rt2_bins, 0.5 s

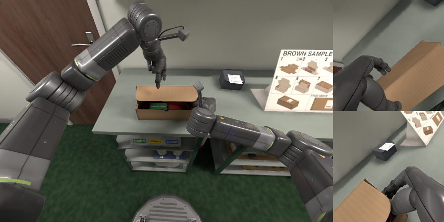R 524 -111 955, 76 34 -55, 37 -93 -5, 0, tips 15 35 125, 23 50 126, 6 49 124, -10 43 56, -22 41 51. L 535 54 1051, -26 -1 -97, -96 10 26, 71, tips 15 -4 124, 23 -90 126, 7 -89 125, -10 -40 66, -21 -40 59. Base. Head 3 45. Camera 103 4 1357, 66 4 -75, 6 -100 0

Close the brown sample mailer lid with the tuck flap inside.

0 129 128 128 131 102 148 255 128 126 128 129 129 128 128 129 129 128 128 128 128 128 128 129 144 103 128 128 128 67 128 128 128 128 128 128 128 128 128 128 128 128 128 128 128 128 128 128 128 128
